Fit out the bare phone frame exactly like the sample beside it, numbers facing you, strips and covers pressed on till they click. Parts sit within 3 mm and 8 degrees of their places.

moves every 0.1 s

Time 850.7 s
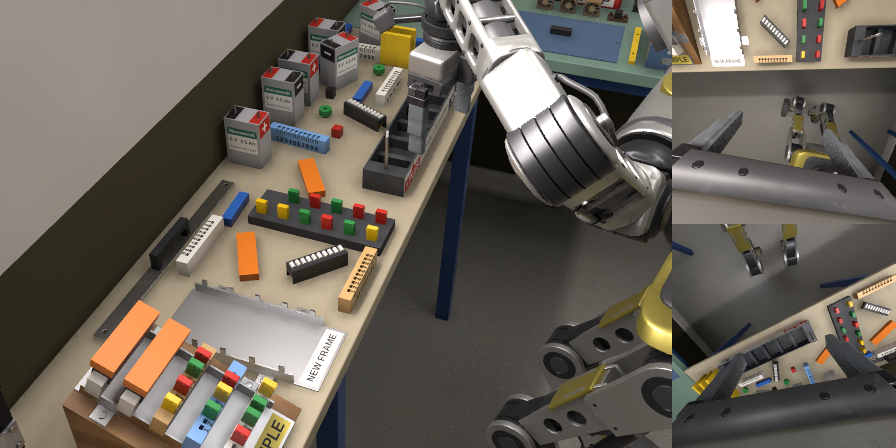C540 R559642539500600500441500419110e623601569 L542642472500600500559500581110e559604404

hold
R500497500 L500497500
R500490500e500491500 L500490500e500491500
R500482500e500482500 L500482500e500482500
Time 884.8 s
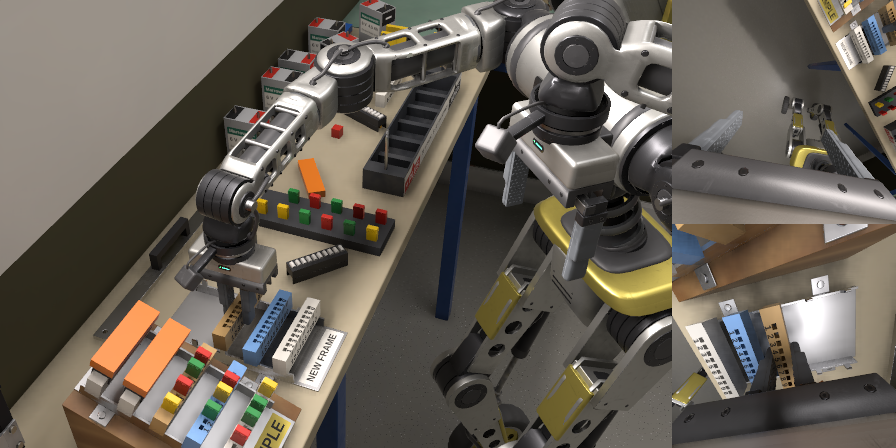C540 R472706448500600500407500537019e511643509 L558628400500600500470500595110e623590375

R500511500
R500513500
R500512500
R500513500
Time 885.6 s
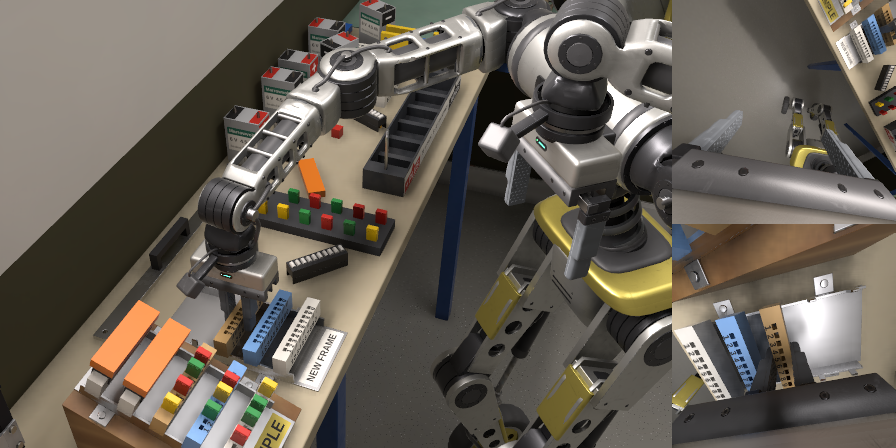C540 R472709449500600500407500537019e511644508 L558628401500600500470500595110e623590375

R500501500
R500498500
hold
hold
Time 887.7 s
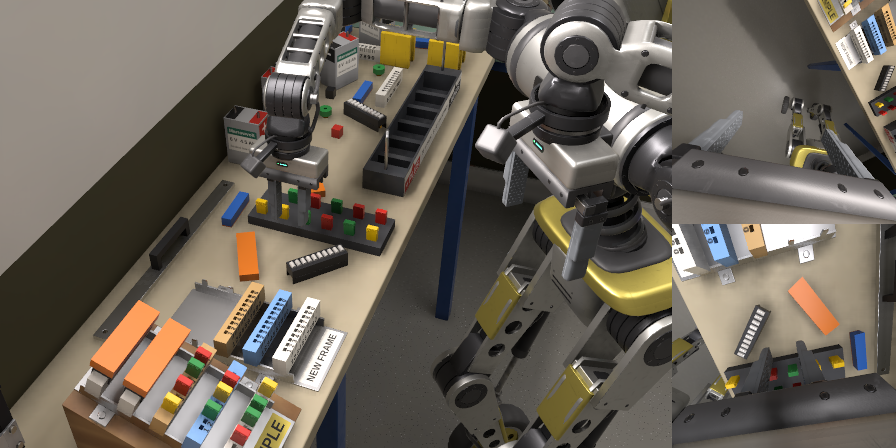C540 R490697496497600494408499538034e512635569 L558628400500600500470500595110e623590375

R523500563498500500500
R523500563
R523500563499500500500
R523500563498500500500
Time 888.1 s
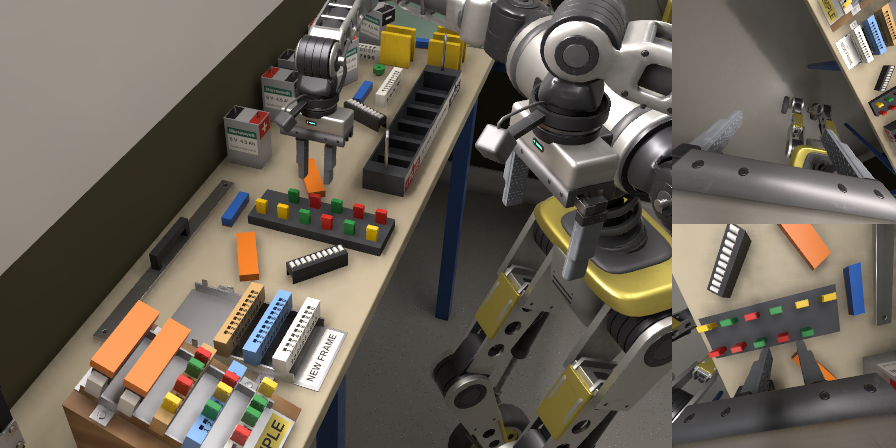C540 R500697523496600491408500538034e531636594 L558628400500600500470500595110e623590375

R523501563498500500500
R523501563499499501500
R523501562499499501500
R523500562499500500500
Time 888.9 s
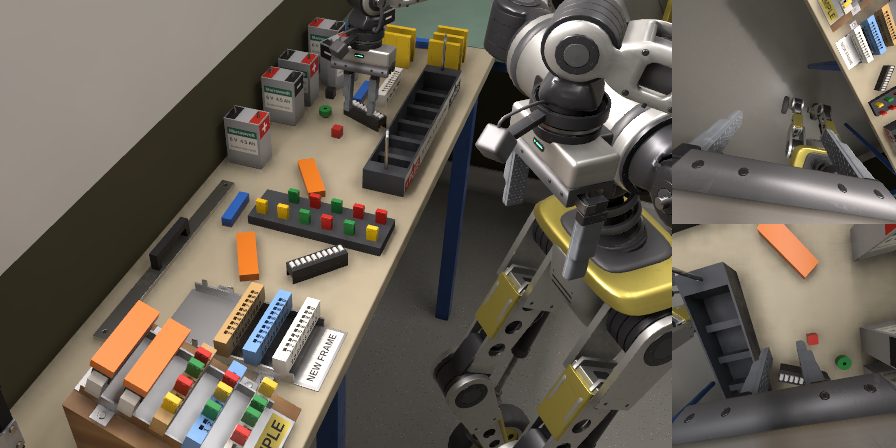C540 R521697577493599485408500538034e592641610 L558628401500600500470500595110e623590375

R523502563e542503490
R523502563499499500500e533504490
R522503562499499500500e524503492
R521504559499500501500
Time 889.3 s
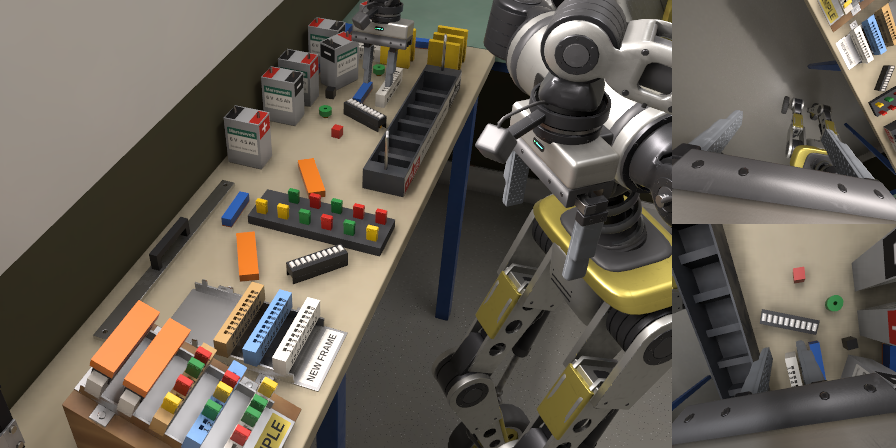C540 R531698604493598482408500538034e607643606 L558628400500600500470500595110e623589375

R519505553499500501500
R515509540499500500500
R508516522
R502514509e499506500
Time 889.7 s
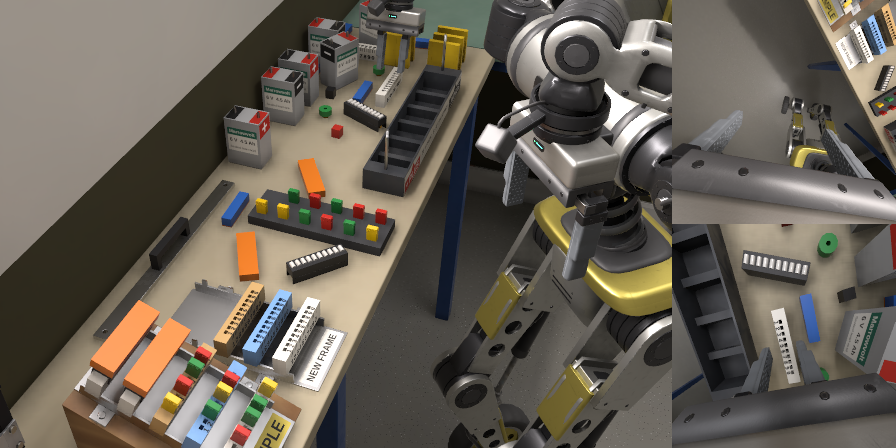C540 R538702621492598480408500538034e609643605 L558628401500600500470500595110e623590375

R500507502
hold
hold
hold
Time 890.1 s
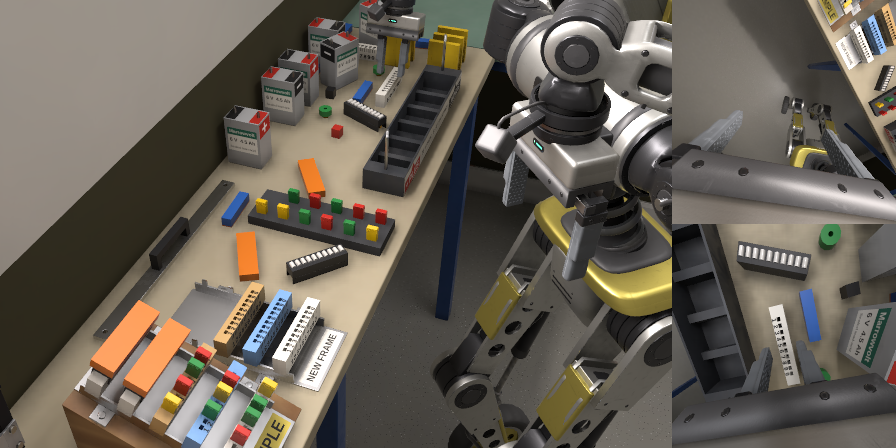C540 R538704621492598481408500538034e609644605 L558628400500600500470500595110e623590375

R499507499
R499515499
R500519499
R500518500
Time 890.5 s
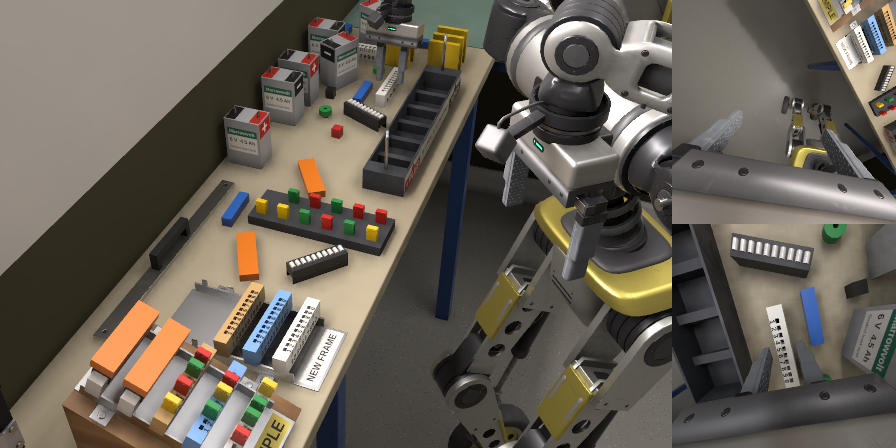C540 R538709621492598481408500538034e609645605 L558628401500600500470500595110e623590375

R500515500
R500511500
hold
R500501500
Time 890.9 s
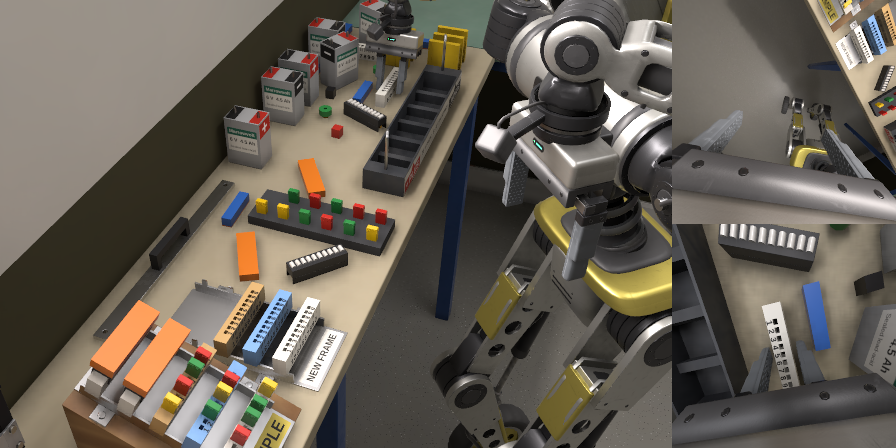C540 R538714621492598481408500538034e608646605 L558628401500600500470500595110e623590375

hold
hold
R500500500500499500466
hold
R500500500500500500500
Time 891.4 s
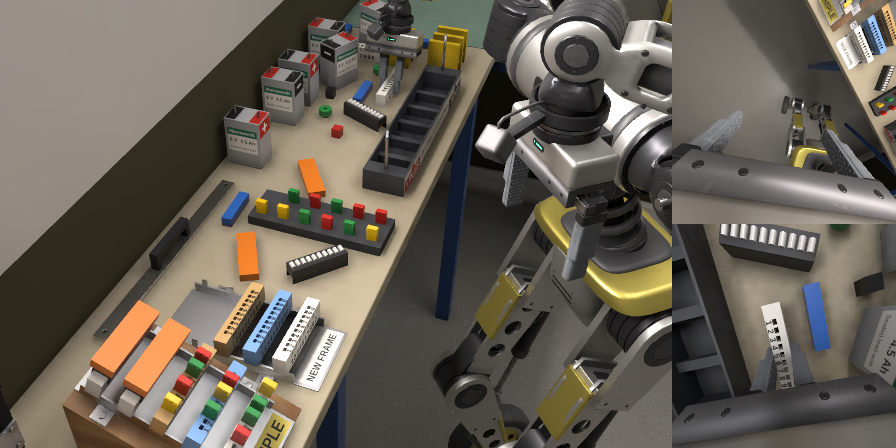C540 R538714621492598481407500538019e608646606 L558628400500600500470500595110e623590375

hold
R499493498e502501499
R498479495e503498499
R492471482e502493500
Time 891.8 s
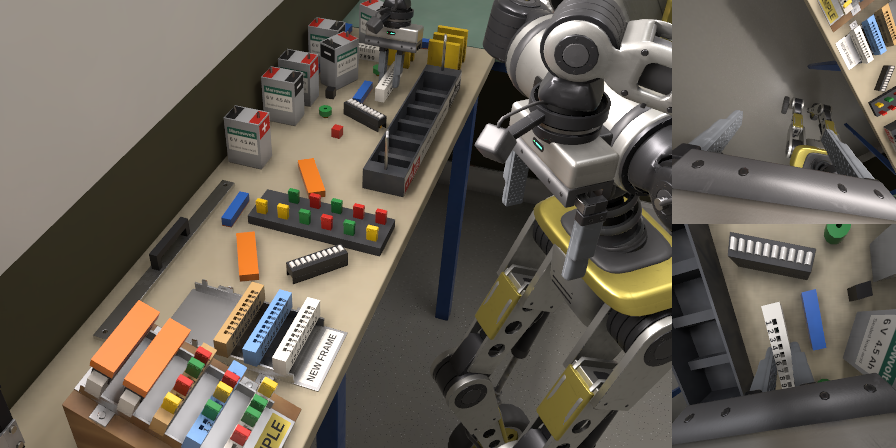C540 R537708619492598481407500538019e608646605 L558628401500600500470500595110e623590375

R484472462e497493502
R477478447e491497504
R474484441
R473490440
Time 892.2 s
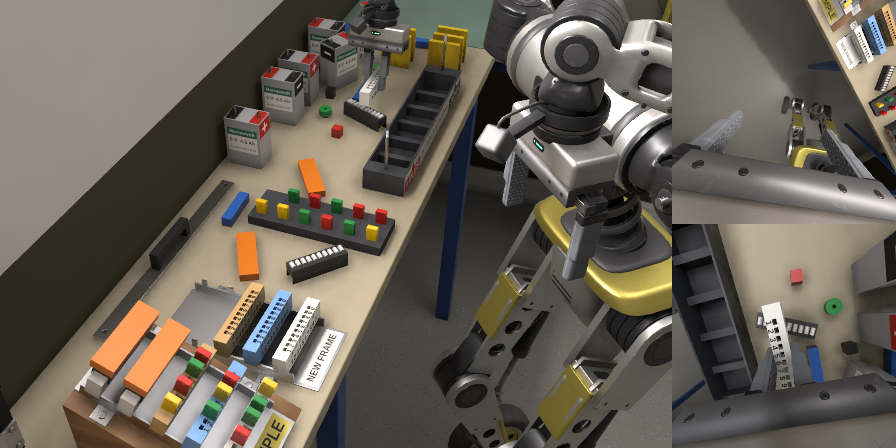C540 R528700600492598481407500538019e604644607 L558628400500600500470500595110e623590375

R474493440
R474495440e462498509
R473496440e453501507
R473497439
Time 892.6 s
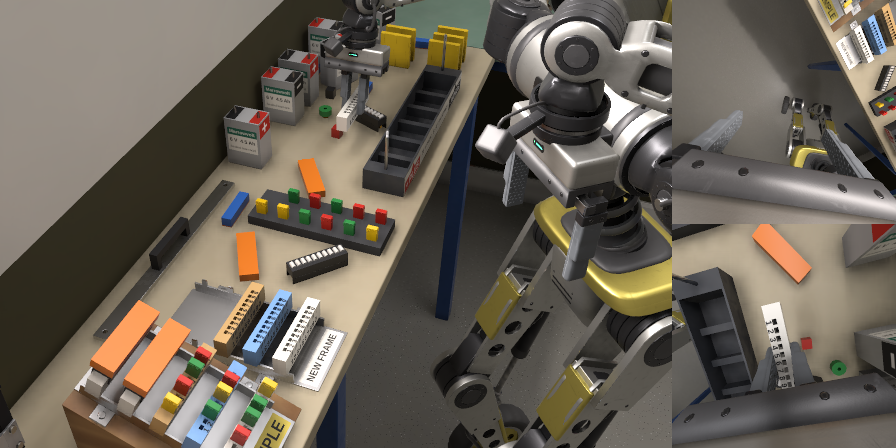C540 R515697571492598481407500538019e588642611 L558628401500600500470500595110e623590375

R473497439
R474499440
R474500440
R474500440
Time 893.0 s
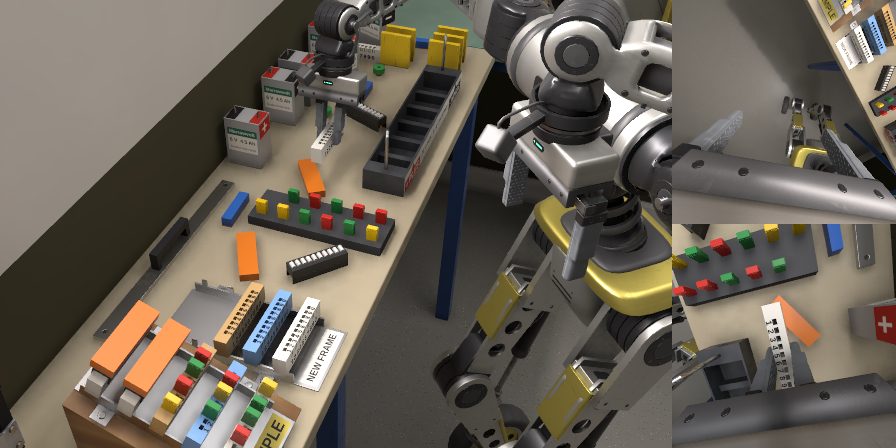C540 R505697548493598481407500538019e560639609 L558628401500600500470500595110e623590375

R473499440
R473499439
R473500439e442491459
R473500440
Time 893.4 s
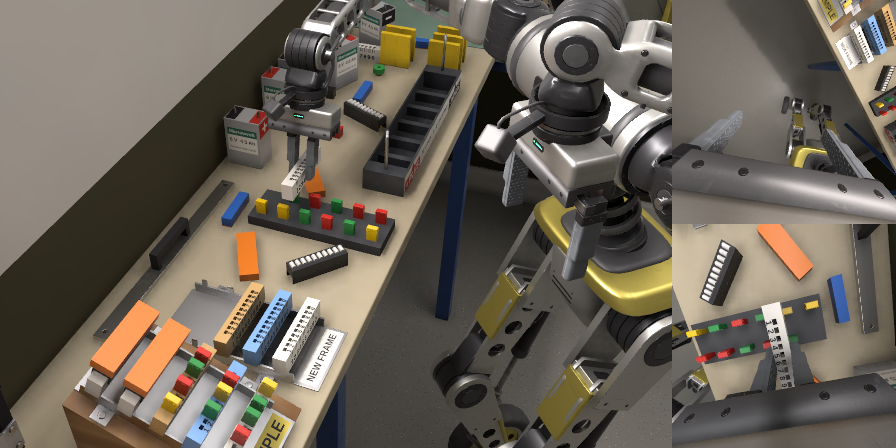C540 R493697522493598481407500538019e532636595 L558628401500600500470500595110e623590375

R473499440
R474500440
R473500439
R473501440
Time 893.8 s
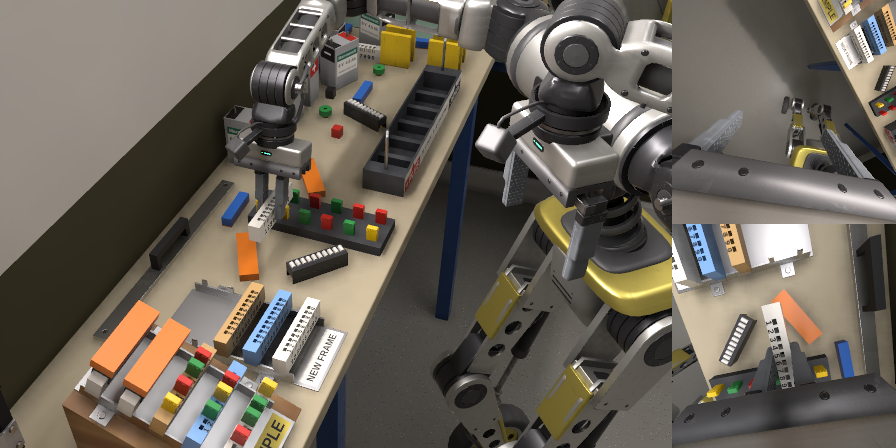C540 R480697493493598481407500538019e514634572 L558628401500600500470500595110e623590375

R473501440
R473501440
R473502440
R473503443
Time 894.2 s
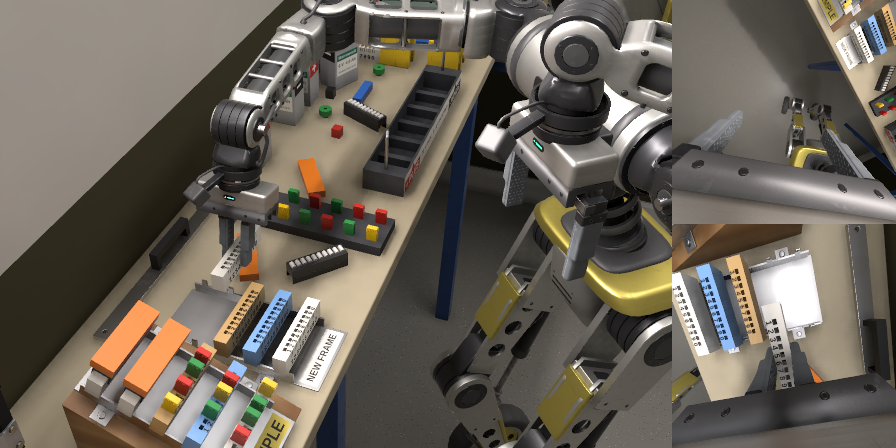C540 R468698467493598481407501538019e505636545 L558628400500600500470500595110e623590375

R475504448
R481508461
R489515478
R494515492
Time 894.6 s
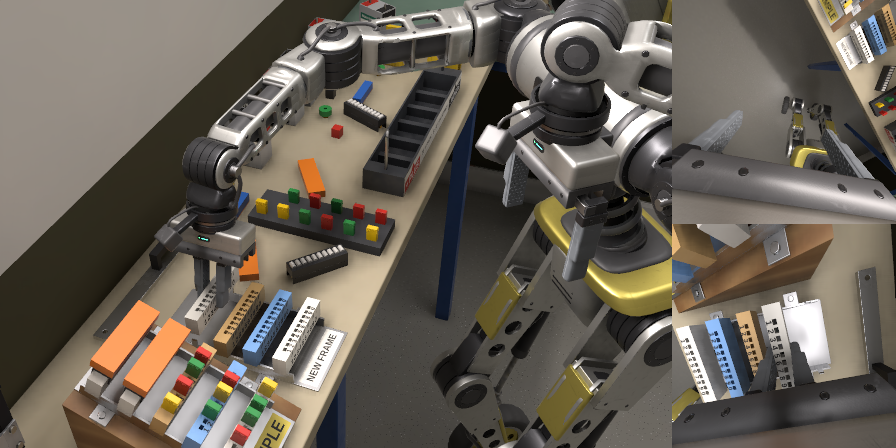C540 R462703452492598481407500538019e506640522 L558628400500600500470500595110e623590375

R497508499
hold
hold
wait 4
R499502501
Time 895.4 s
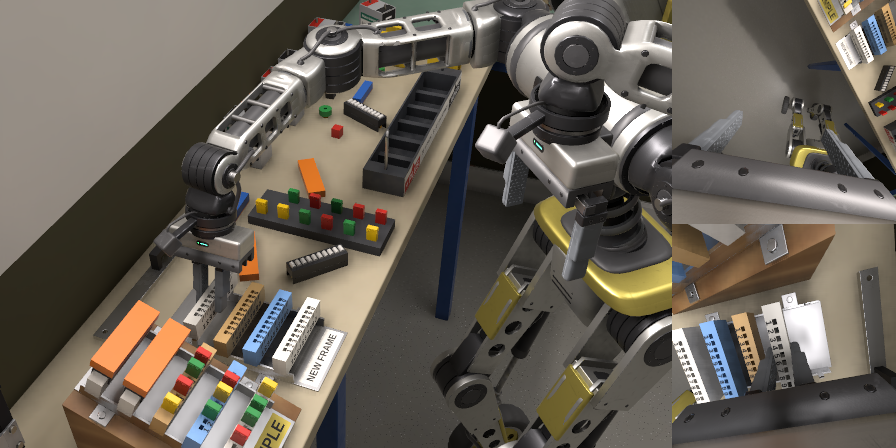C540 R461704452492598481407500538019e507641522 L558628400500600500470500595110e623590375

R499504501500499500500
R500507500
R500509499
R500512500
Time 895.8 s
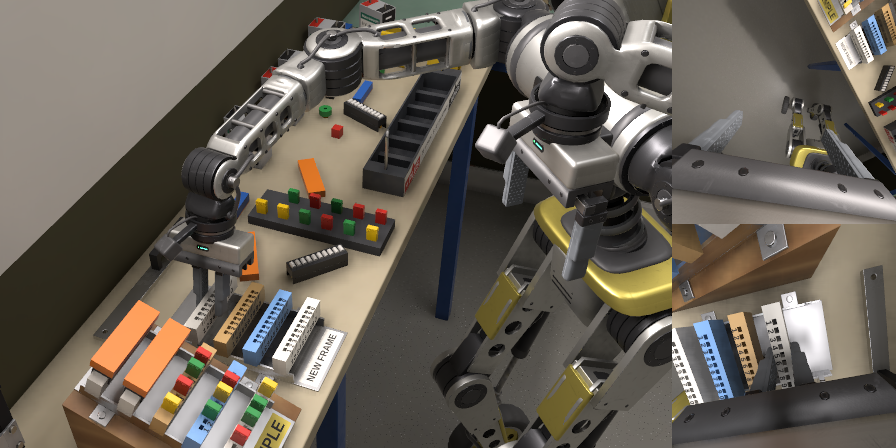C540 R461707452492598481407500537019e507643521 L558628400500600500470500595110e623590375

R500513500
R500512500
R499513500
R499515500
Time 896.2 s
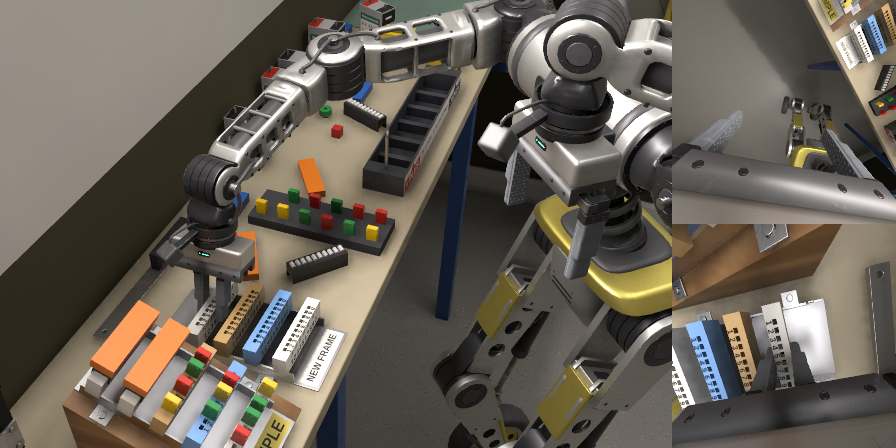C540 R461709452492598481407500537019e507644520 L558628401500600500470500595110e623590375

hold
R499510500
R499504501
R500500501
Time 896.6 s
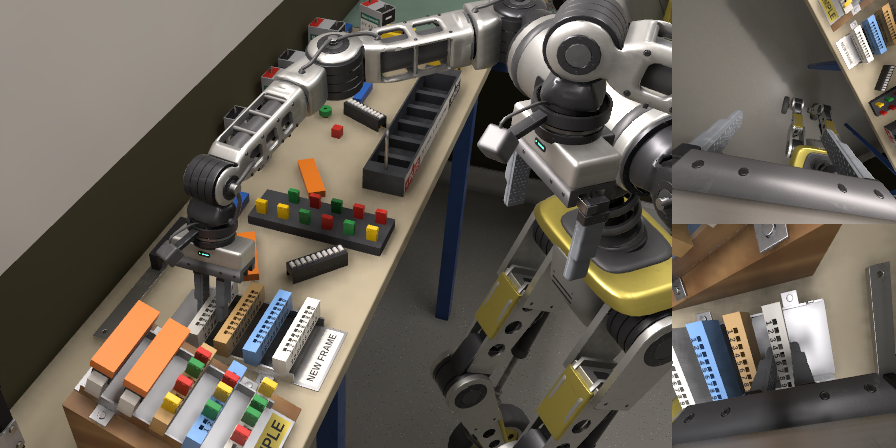C540 R461709452492598481407500537019e507644521 L558628401500600500470500595110e623590375

R500498501
hold
R500497501
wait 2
R500497501500500500515
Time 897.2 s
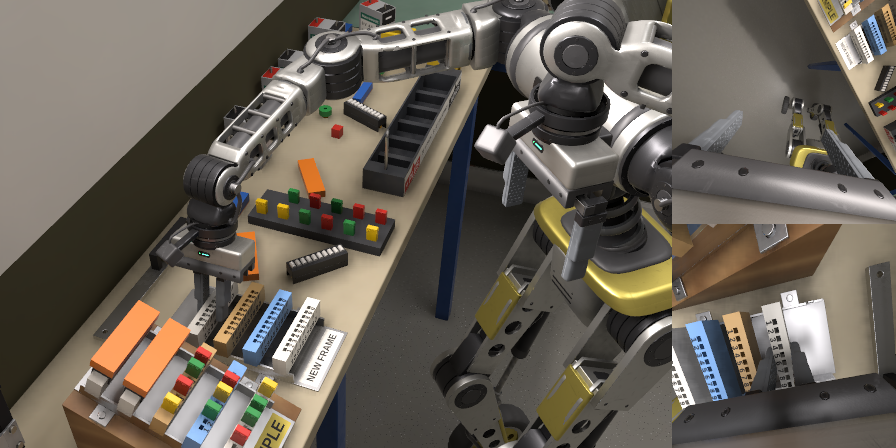C540 R461709452492598481407500537019e507644521 L558628400500600500470500595110e623590375

hold
R500498501
hold
R500493500
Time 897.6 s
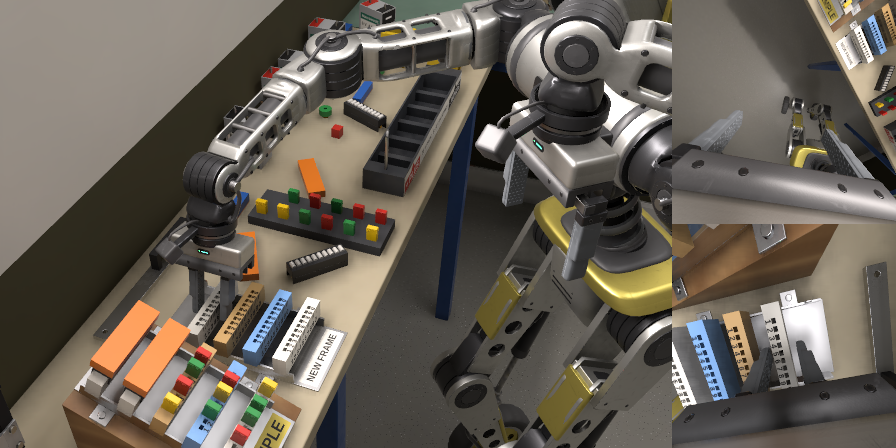C540 R461708453492598481407500537034e507644522 L558628400500600500470500595110e623590375

R500478500
R502461505500501500500
R505450515501503500500e497468523
R508449529501506501500
